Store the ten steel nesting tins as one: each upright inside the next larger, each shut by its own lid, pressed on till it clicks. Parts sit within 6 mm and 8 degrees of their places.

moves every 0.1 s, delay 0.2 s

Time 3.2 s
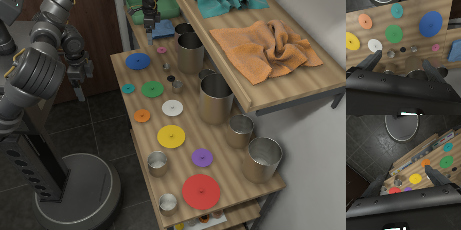C551 R418708448500600500506500600110e418629385 L472730553500600500506500600110e421647585

hold
L493501497
L481504494
L467507489
L456509486
L453510485
L455510485
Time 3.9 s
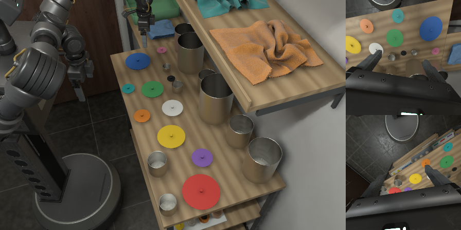C551 R418708448500600500506500600110e418629385 L464732550500600500506500600110e418648588

L463509487
L473506491e495504507
L484503495
hold
hold
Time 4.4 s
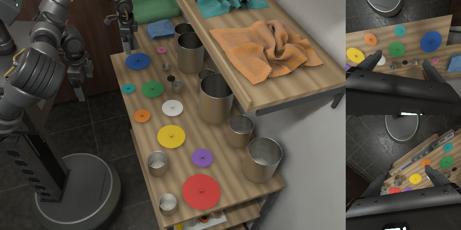C551 R418708448500600500506500600110e418629385 L446736544501600500506500600110e413648593

hold
L500500499
L500500500
L500499502
L501498505500501499500
L502498508501501498500
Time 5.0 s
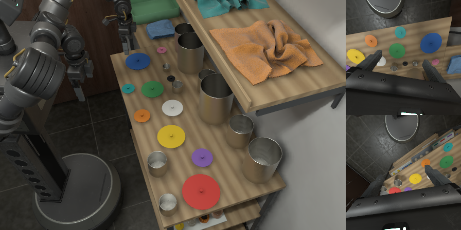C551 R418708448500600500506500600110e418629385 L445736544500600500506500600110e413649594

L502497511501502497500e491496504
L502496515501503497500e487494505
L502495518501503496500e484495507
L502495521502504496500e482497509
L502495524503504495500e480497510
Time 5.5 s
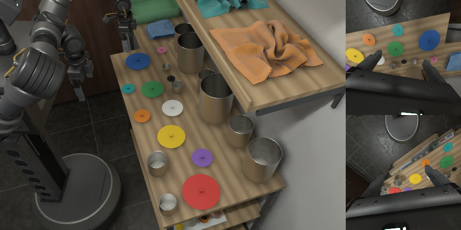C551 R418708448500600500506500600110e418629385 L446735548503600501509499600110e409648596

L501494527503505495500e477497511
L500494529503505495500e475498513
L500495531503506494500e473500514
L498496533503507494500e470502515
L497497533503508494500e469504515
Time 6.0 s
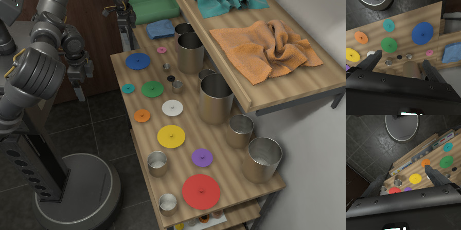C551 R418708448500600500506500600110e418629385 L447732560511599504516494599110e399647601

L495498533503509495500e469507515
L494500532503510495500e469510516
L494503531504510494500e468513516
L493506530504511494500e469516516
L492509527504512495500e471520515
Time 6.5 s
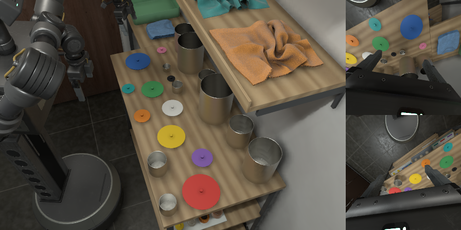C551 R418708448500600500506500600110e418629385 L445731576521598506529488595110e383650609

L493511524503514496500e473523515
L494515520504515496500e477526514
L495517516504517496500e478528514
L496520511504518496500e483530512
L499522507505520496500e488533511
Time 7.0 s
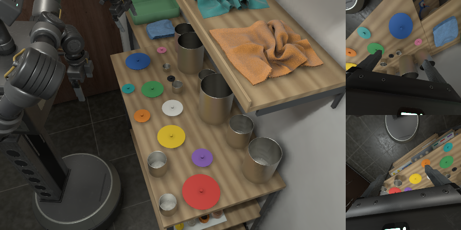C551 R418708448500600500506500600110e418629385 L442736589531595505548480585110e369661617

L501523502505521496500e492535510
L504523497506522496500e497536509
L507522493506523496500e501534507
L510522489508525496500e506532506
L512521485508526496500e511530504
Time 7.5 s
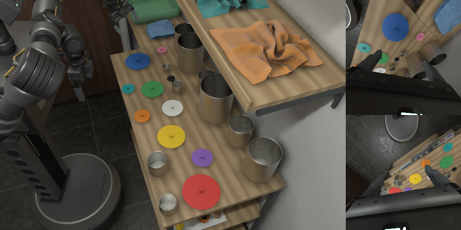C551 R418708448500600500506500600110e418629385 L442746592538592500572470563110e363677622

L514519482509527495500e514529503
L516516480510528495500e518527502
L517513479511528495500e520522501
L518511478513528495500
L519508478514528494500
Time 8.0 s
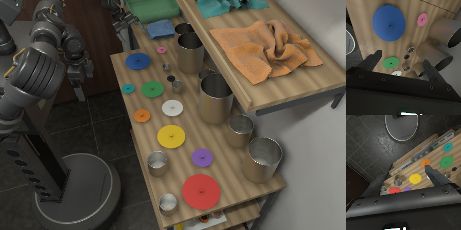C551 R418708448500600500506500600110e418629385 L448756585544590495588458521110e369691624

Re501500500 L519505479515528494500e525510496
L518503481515528494500e524505496
Re501500499 L519499482517528494500e526499495
L519498483518528494500e528497494
L517496486517524494500e524494494
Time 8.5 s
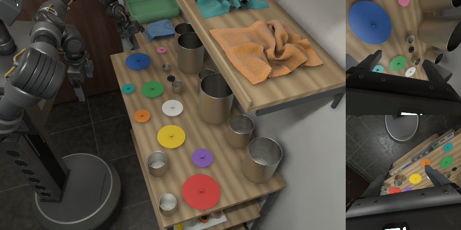C551 R418708448500600500506500600110e419629385 L457760575549587493582451471110e380698622

L516495488517523495500e523493494
L515493490517522495500e521491493
L514492493517520495500e517488493
L513491495517518495500e517487493
L512490497517517496500e514487494
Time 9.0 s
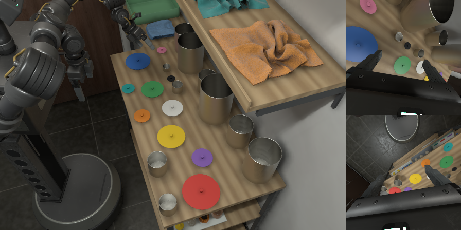C551 R418708448500600500506500600110e418629385 L465758568554584497556461427110e392695619

L510490498516515497500e513488494
L509490500514513497500e510488495
L508491501513512497500e508486495
L507491502512510497500e506487496
L506492502511509498500e506489496
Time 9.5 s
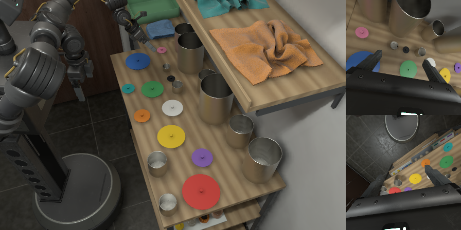C551 R418708448500600500506500600110e419629385 L471754567560580503530481406110e399689616

L505493502509507498500e504492497
L504494501507505499500e503493498
L503496501505504499500e502494498
Le501496499
L501499501502501499500
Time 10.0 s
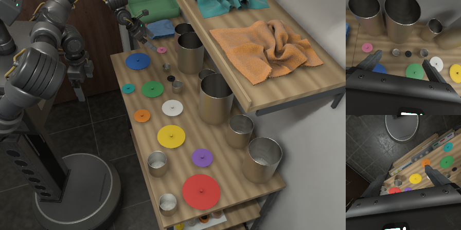C551 R418708448500600500506500600110e419629385 L474750568563577508516497401110e401684615

L500499500
hold
hold
R500501499500502500460 L500501499500500500460
R501510499500510500460 L504510497500499500460
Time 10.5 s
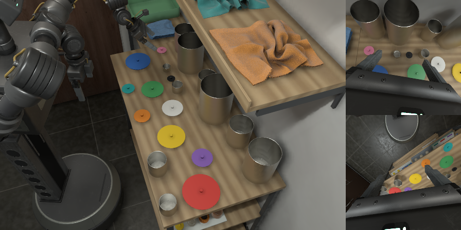C551 R418708448500600500506500600110e419629385 L474749568564576509513500401110e402683614

R504520498500520500460 L510522494500497500460
R507534496500532500460 L518535491500495501460
R510542495500541500460 L524544488500494501460
R510547494500545500460e524528503 L526549487500493500460
R510547494500546500467e523529503 L525550486500493499466
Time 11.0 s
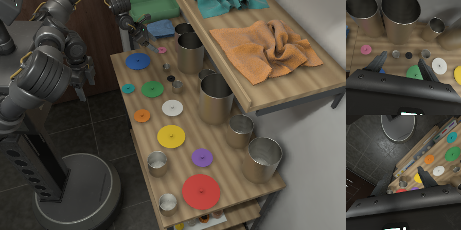C551 R419715447500600500530500595070e423633385 L477756566564576511517500401077e409685611

R510546494501546500500e522531502 L523549487499493499500
R510546493501547499500e522533501 L522548487499493500500
R511547492500547499500e521535501 L521543488500494500500
R511548491500547500500e519537501 L518536490500495500500
R512547491500546500500 L513526493
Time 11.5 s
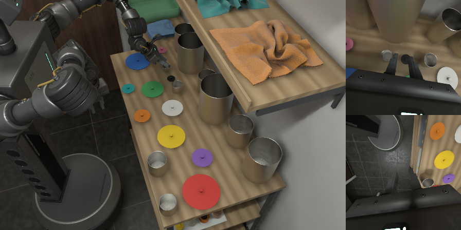C551 R424738445500600500588500548029e434648387 L490780560561577518529500404029e427695598

R511546491500547499500 L508518495500498500500
R510546491500546499500 L504512497
R510545490500545499500 L501510498
R510541490500540500500 L500509500
R508533491500534500500e506528493 L500506500
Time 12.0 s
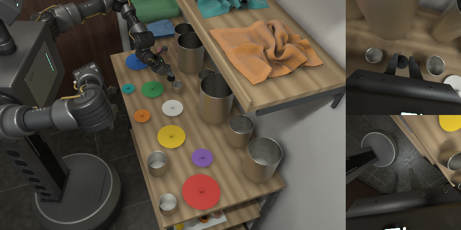C551 R429761440500600500596500471029e443667386 L496793556560577522534500406029e435702590

R505524494500525499500e504520495
R503516496500517499500e502512497
R501508498 L499500500
hold
R500500500500500500500 L500500500
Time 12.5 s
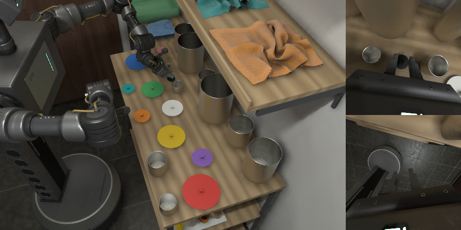C551 R433776437500600500568500427029e446681384 L496796556560577522534500406029e435704590

hold
R500500500
L500503500
L500508501
L500511501e502503498
L499509500
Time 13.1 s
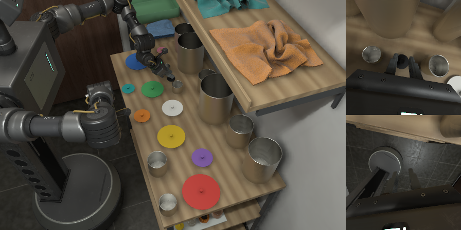C551 R433777436500600500566500425029e446681384 L496797556560577522534500406029e435704590

L499505499
hold
L500501500
hold
L500500500500500499471
hold
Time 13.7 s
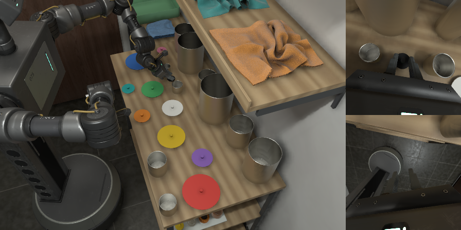C551 R433777436500600500566500425029e446681384 L496800556560577522534500406029e435706589

hold
hold
hold
hold
L500494501
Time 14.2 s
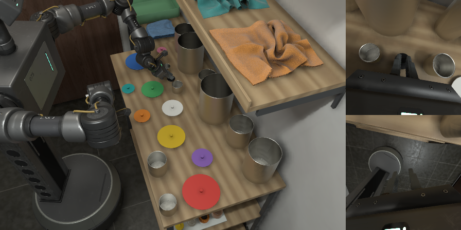C551 R433777436500600500566500425029e446681384 L496800557561576522534500406013e435706589

L499483502
L497473508500503500500
L492468518500507501500
L489475527500511500500
L488489530499512500500
L490501527499511500500
